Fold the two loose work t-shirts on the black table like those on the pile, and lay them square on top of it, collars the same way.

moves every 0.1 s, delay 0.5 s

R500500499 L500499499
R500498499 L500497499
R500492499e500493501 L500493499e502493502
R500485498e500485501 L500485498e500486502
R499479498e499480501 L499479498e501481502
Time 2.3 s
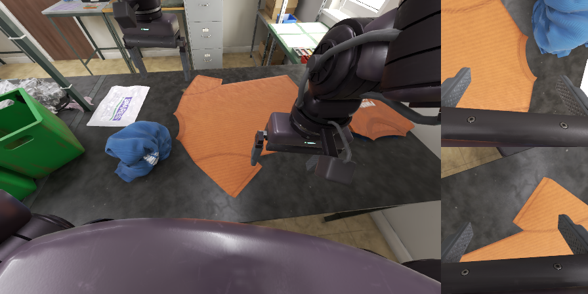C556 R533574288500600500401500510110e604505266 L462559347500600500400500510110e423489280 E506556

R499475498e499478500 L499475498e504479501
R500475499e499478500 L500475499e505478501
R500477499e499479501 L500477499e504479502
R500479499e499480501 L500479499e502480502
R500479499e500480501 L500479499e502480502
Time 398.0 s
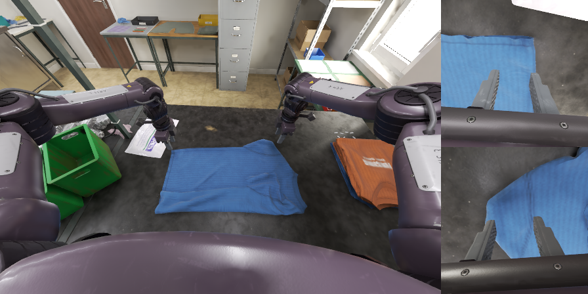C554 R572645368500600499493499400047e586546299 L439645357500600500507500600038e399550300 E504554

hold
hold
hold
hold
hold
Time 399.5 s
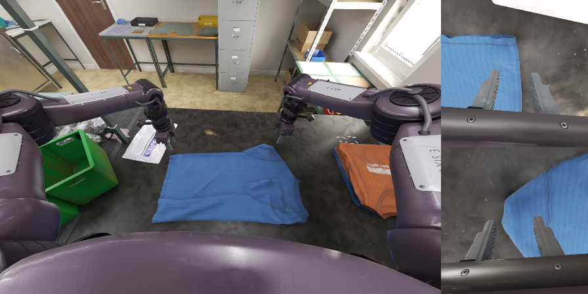C554 R571647369500600499493499400047e585548301 L439647357500600500507500600038e399551300 E504554

R499517499501501500500 L498518498
R499517500 L498518497
R499517499 L499517497
R499516499 L499516498
R499513498 L500513498
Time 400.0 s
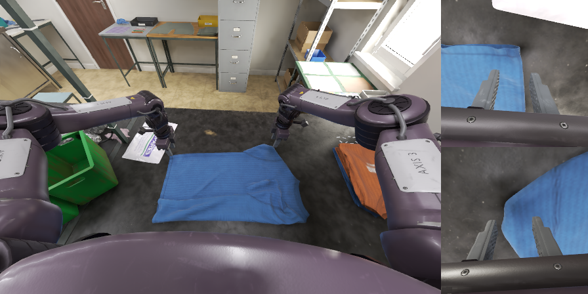C554 R570656369500600500493500400044e582554302 L437657355500600499507501600038e399556300 E504554

R499510497 L500510498
hold
R501501497 L500501498
hold
hold
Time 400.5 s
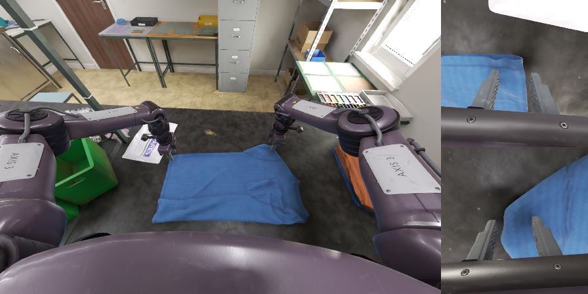C554 R569666370500600500493500400044e578561303 L436667355500600499507501600038e401561300 E504554

hold
hold
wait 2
R501498497
hold
hold
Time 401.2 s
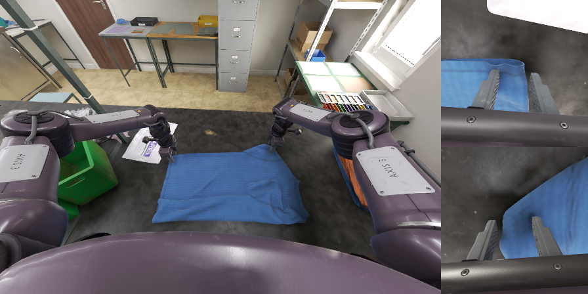C554 R569669370500600500493500400044e576563303 L436670355500600500507500600038e401562300 E504554

hold
R500501497 L501500499
R500502497 L500501499
R500502497 L500502499501501501500
R500502497 L500502498
L501501498500500500500
hold
L500499499
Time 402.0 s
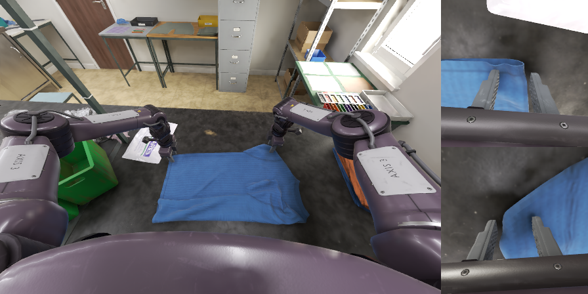C554 R569670370500600500493500400044e577564303 L436670355500600500507500600038e402562300 E504554

R501499498499500500500
hold
hold
hold
hold
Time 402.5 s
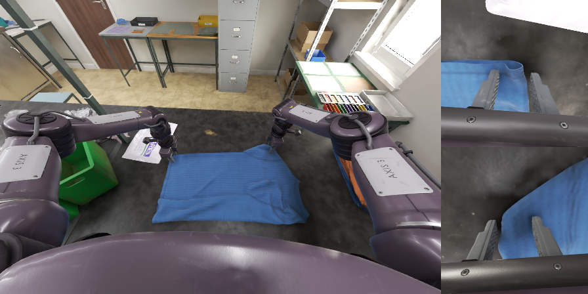C554 R569671370500600500493500400044e576564303 L436671355500600500507500600038e402563300 E504554

R501500497 L501500499
R500501497 L501501499
R500501497
L500501499
R501500497
R500501497
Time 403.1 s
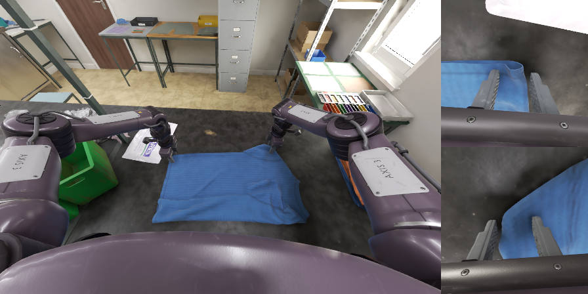C554 R569671370500600499493499400044e575565303 L436671355500600500507500600038e402563300 E504554

R500502498 L500501498
R500502498 L500502498
R500502497
hold
hold
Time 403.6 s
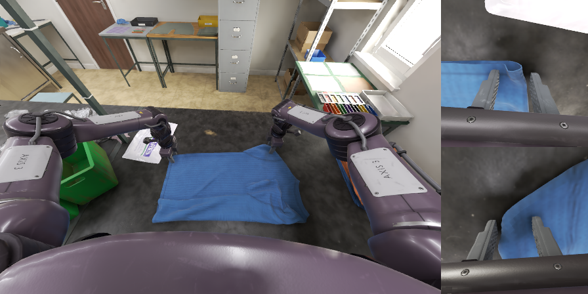C554 R569672370500600499493499400044e574565303 L436672355500600500507500600038e402563301 E504554

hold
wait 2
R500502497501500500494 L500502499501500500496
hold
hold
L500502499500500500500
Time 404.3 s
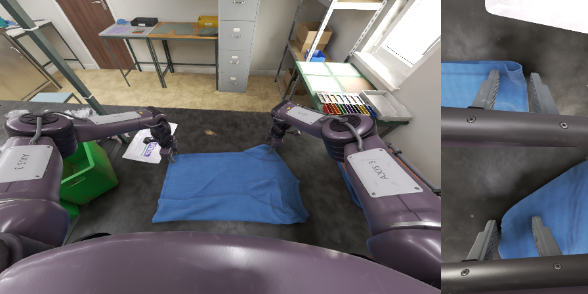C554 R569672370500600499493499400044e573566303 L436672355500600500507500600038e402563301 E504554

hold
hold
R500501499500499500494 L500502499501500500495
hold
R500502499
hold
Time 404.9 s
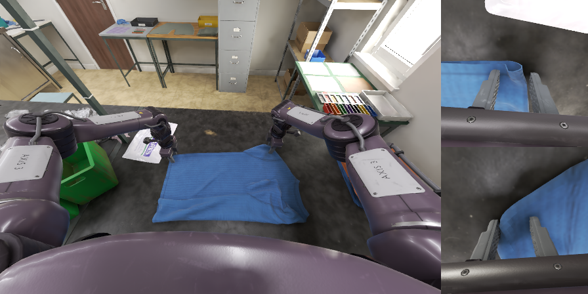C554 R569672370500600500493500400038e574566304 L436672355500600500507500600034e402563301 E504554

R500502498501500500496 L500501499500500500497
hold
L500502500
hold
R500501498501500500495 L500502499501500500495
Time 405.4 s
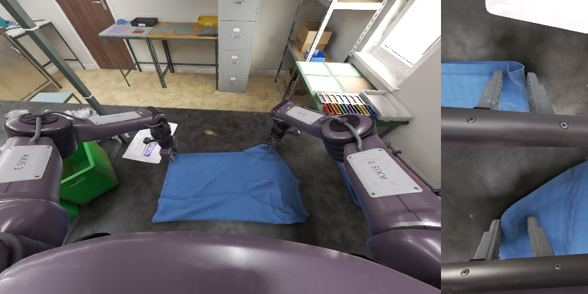C554 R569672370500600499493499400033e573567304 L436672355500600500507500600030e402563301 E504554

hold
hold
R501502499500500500500
R501502499500500500495 L500502499500500500496
hold
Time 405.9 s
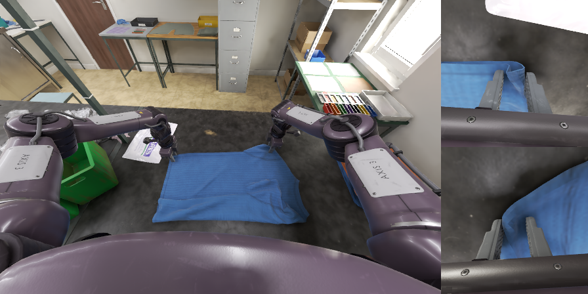C554 R569672370500600499493499400029e574566304 L436672355500600500507500600027e402563301 E504554

hold
hold
R500501498501500500496 L501502499501500500496
hold
hold
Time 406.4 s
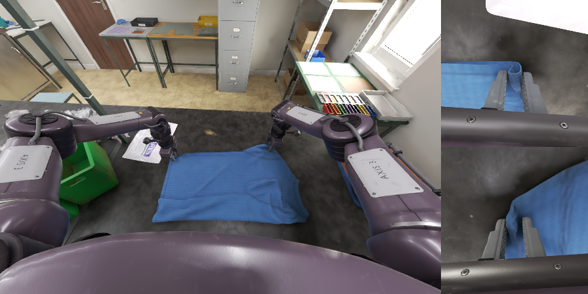C554 R569672370500600499493499400020e574566304 L436672355500600500507500600019e402563301 E504554

R500501499500500500500 L500501499500500500500
R500502499500500500495 L500502499500500500496
hold
R500501498
hold
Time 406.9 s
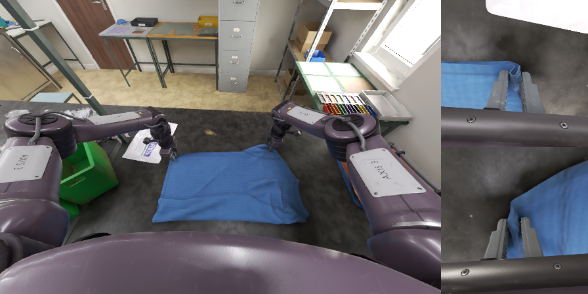C554 R569672370500600500493500400016e574566303 L436672355500600500507500600015e402563301 E504554

R500502498500500500494 L500501499500500500494
R500502498500500500494 L500501499500500500494
L500502499
hold
R500501498
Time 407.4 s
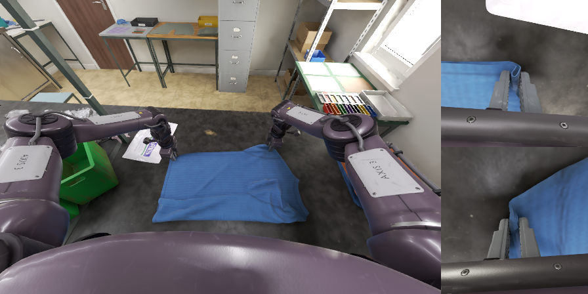C554 R569672370500600499493499400012e574566304 L436672355500600500507500600012e402563301 E504554

hold
L500502499
R500502498
hold
R500501498
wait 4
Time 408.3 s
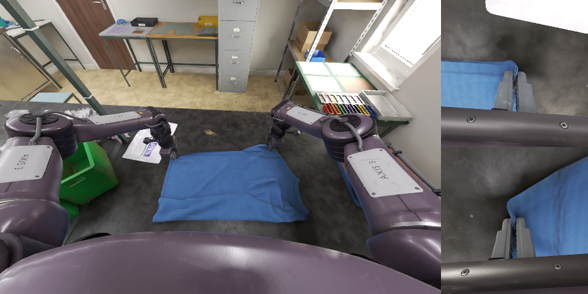C554 R569672370500600499493499400005e573566304 L436672355500600500507500600004e402563301 E504554

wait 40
R500498498501500500500 L500500500
R500495498 L500498501
R501492498 L500496502
R501489497 L500493502
R500487496 L500492503
R500487495 L501492503
R500488494 L501493504
R501489495 L500494504
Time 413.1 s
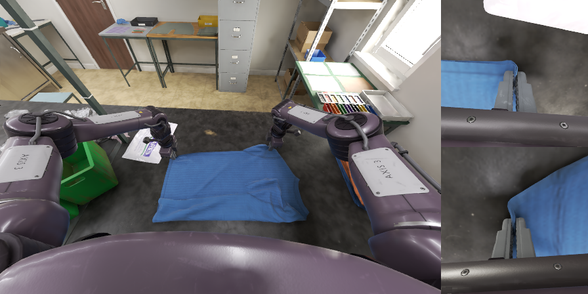C554 R569671370500600500493500400004e575565303 L436671355500600500507500600004e402563301 E504554

R501491495 L500495503
R501493495 L501495502
R501496496 L501497501
R500498497
hold
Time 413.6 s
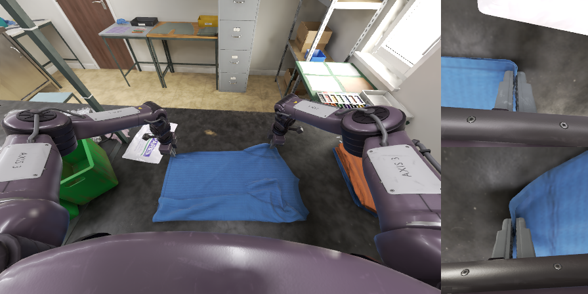C554 R569664368500600500493500400004e581559302 L436668358500600500507500600003e403561301 E504554

hold
hold
R500498496501501500500 L500498498501500500500
R500497495502501500500 L500497497
R501495494502500500500 L500496496502500500500
R501494493502500500500 L500496495502500500500
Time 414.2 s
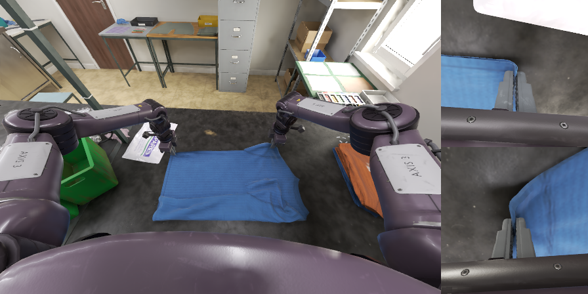C554 R569662368500600500493500400004e583558301 L436667359500600500507500600003e404561302 E504554

R501493491502500500500 L500495494503500500500
R500492489502500500500 L500494493503500500500
R500489487503500500500 L499493492503500500500
R499487485504500500500 L500492491503500500500
R500487483504500500500 L500491489503500500500
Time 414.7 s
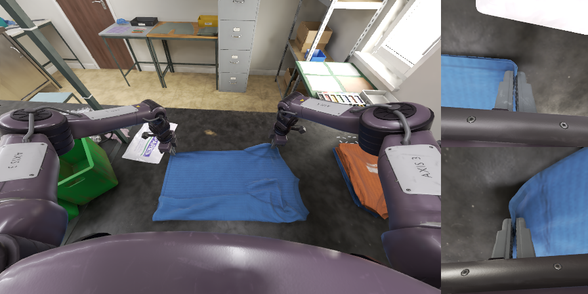C554 R569661366500600502492502400004e586556300 L436666358500600502507498600003e402561301 E504554

R500487482503500500500 L500491488504500499500
R500488481503500500500 L499491488504500499500
R500488481503500500500 L499492489503500500500
R500489480503500500500 L500492488503500500500
R500490480504500499500e512492488 L500493487503500500500
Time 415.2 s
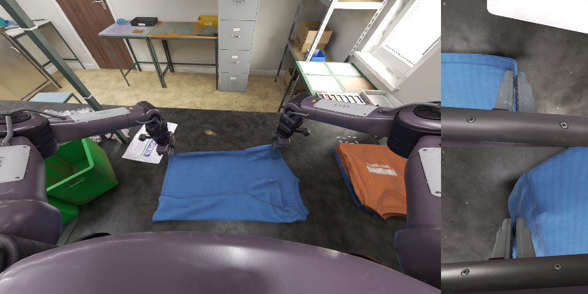C554 R569656360500600508492508401004e596552295 L436662355500600508507492599003e396559297 E504554

R500493479504500499500 L499495487504500500500e492498491
R500494478503500500500 L499497486504500500500e492497491
R500497478503500500500 L500498486503500499500e492497491
R500501477503500500500 L500500486503500499500
R500502478503500500500 L499500487503500500500
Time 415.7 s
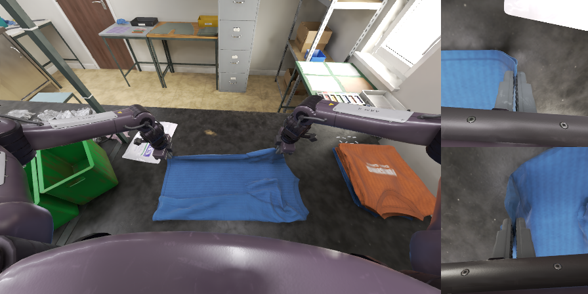C554 R569649350501599515492515401004e607548287 L435658349501599514507486599003e389557291 E504554

R500505478503500500500 L499503486503500500500
R500507479503500500500 L500504487504500500500
R500509479503500500500 L499505487504500500500
R500510480504500500500 L499506488504500500500
R500512481504500499500 L500507488503500499500
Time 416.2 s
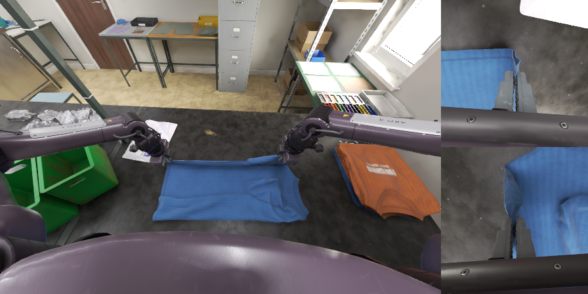C554 R569648339501598521492521403004e614545279 L435657342501598521507479598003e383556284 E504554

R499513482503500499500 L500508488503500499500
R499513483503500500500e507511491 L499508489504501500500
R500513483504500500500e507513487 L499508490504501500500
R501512485504500500500e507511488 L500507490503500500500
R500510487503500500500e504508492 L500506491503499500500
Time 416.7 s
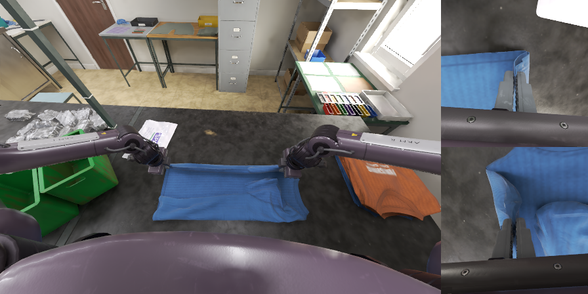C554 R569653328502596527492528404004e620548271 L435660335502596527507473596003e380557279 E504554

R500509489503500500500 L500505493503500500500
R500507492503500500500 L499504495503500499500
R500505493e502507494 L499504495502500499500
R500503494502500500500e501506494 L500502496502500500500
R500502495e503505494 L500501497
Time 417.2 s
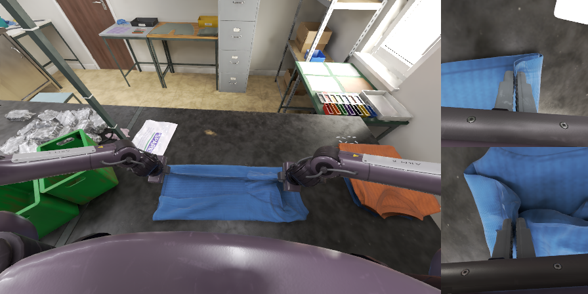C554 R568661319503594534493534406004e624555264 L434665330502594534507466594003e377559274 E504554

R500501497 L500500498501500500500
L500500499
hold
hold
hold
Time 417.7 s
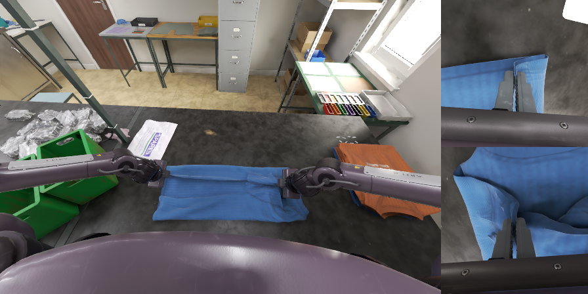C554 R568663316503593537492537408004e625557261 L434667328502593537507463592003e376560271 E504554

hold
R500500500
hold
R500500500
hold
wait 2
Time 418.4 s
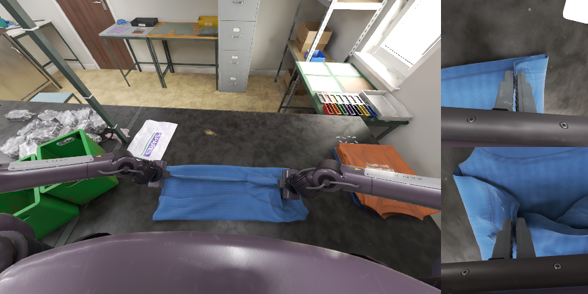C554 R568664316503593537493538408004e625558260 L434667328503593538507462592003e376560271 E504554

R500500499500499499508 L500500499500500500509
R500500499500499499517 L501500499500500500519
R501500498
L500499498
R500500498
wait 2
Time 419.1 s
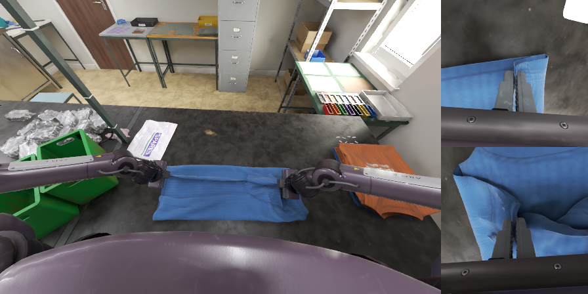C554 R568664316503593537493538408004e625558261 L434667328503593538507462592003e376560271 E504554

R500499499500500500503
R500499498 L500500498500500500503
R500499496 L500500496
R500499494 L500499494
R500500493 L499499493
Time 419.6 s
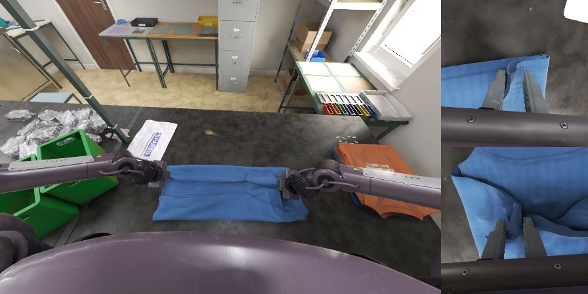C554 R568664316503593537494538408021e625558261 L434667328503593538507462592022e376560271 E504554

R500500492 L499500492
R499499491 L499500491
R499499490 L499500490
R499499489 L499500489
R499499488 L500499489
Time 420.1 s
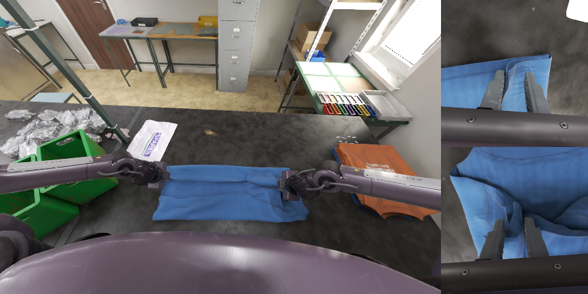C554 R568664314503593537494537407024e625558260 L434667327503593538507462592025e375560270 E504554

R500498488 L500499488
R499498487 L499499488
R499497488 L499499488
R500496488 L499497488499500500500
R499495488498500501503e502501491 L499496488498500500500
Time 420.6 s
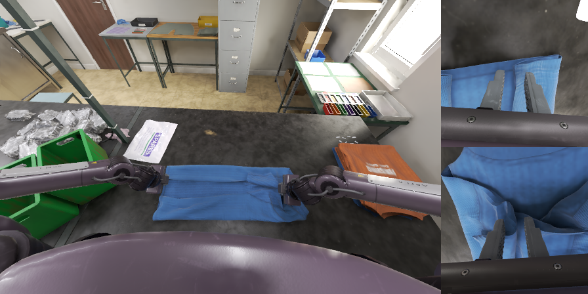C554 R568664310503593537494537407024e626558257 L434668322503593538507462592025e374560267 E504554

R499494489496500501503e501501495 L500494489497500500500
R499493490496500500506 L499492490496500500506
R500490492495500500500 L499489492494500500500
R500487493494500501512 L500485493493500501511
R500485494492500501500 L500481495492500501500
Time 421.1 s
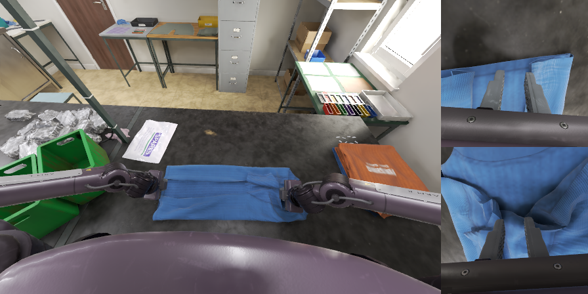C554 R567663304503593537494537408024e628558252 L434667316502593537507463593025e373559263 E504554

R500483496491500500505 L500478496491500501506
R500481498491500500500 L500476498491500501500
R500480500491500500505 L500475500491500501504
R500481501491500500500 L499477500492500501500e503491513
R500484501493500500503 L499480501493500501503
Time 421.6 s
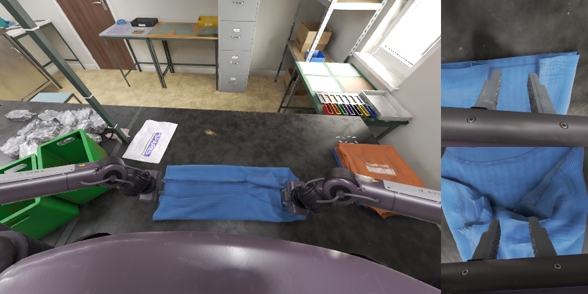C554 R567657299502596527493528404036e628557251 L433661311502596527507473596036e372557262 E504554

R500488501495500500500 L500485501495500500500
R500493500497500500500 L501490500497500500500
R500496499 L500495499
hold
hold
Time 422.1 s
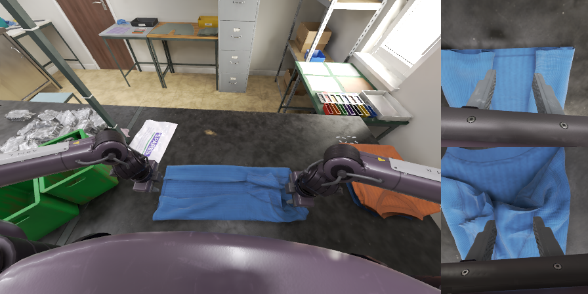C554 R567648298501599512493512401046e627554256 L433649311501599512507487599046e373554266 E504554

hold
hold
hold
L501500500
hold
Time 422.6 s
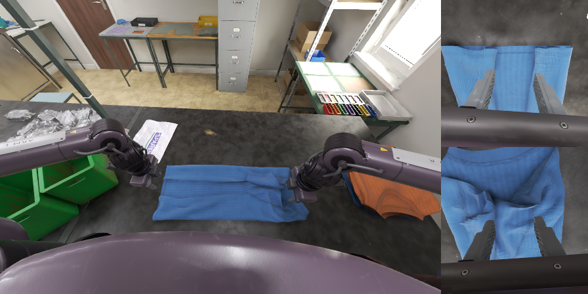C554 R567644299501600507493507401049e626552258 L433644311501600507507493599049e374552268 E504554

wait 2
R498500505
R496500511499500501500
R493501517
R492502521499500500497e489496525
R492503523499500500497e486497525
R492503524499500500500
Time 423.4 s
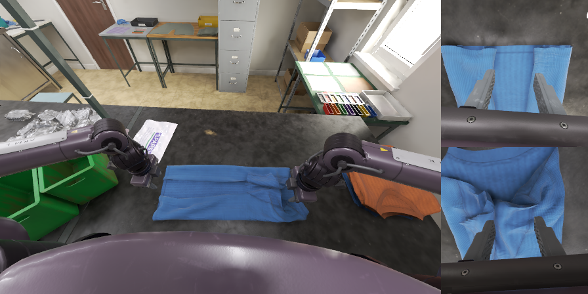C554 R567644299501600507493507401049e626553258 L433644311501600507507493599049e374552269 E504554

R492505522
R492506521499500500500
R492507520499500501500
R493508520499500501500
R494512519499500500500
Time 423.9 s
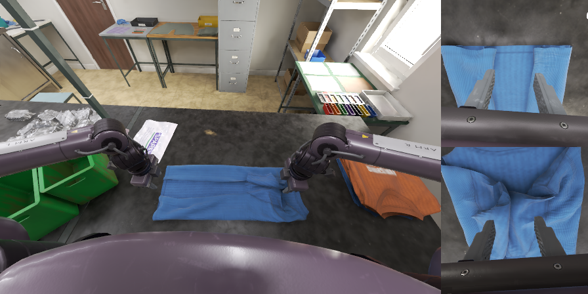C554 R564646309501600505493505400049e622552268 L433645311501600507507493599049e374552269 E504554

R494516519499500500500
R495520515498500500497
R496521511
R497522505
R499521501e492507507
